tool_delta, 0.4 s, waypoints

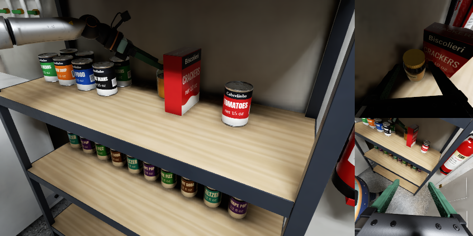R -34 51 10, 17 62 77, 99 -13 -11, 80. L -70 196 746, 82 53 23, 27 -1 -96, 80. Camera 319, 0 48 88, 100 0 0

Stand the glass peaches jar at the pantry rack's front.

R500500500 L517502540497500502500
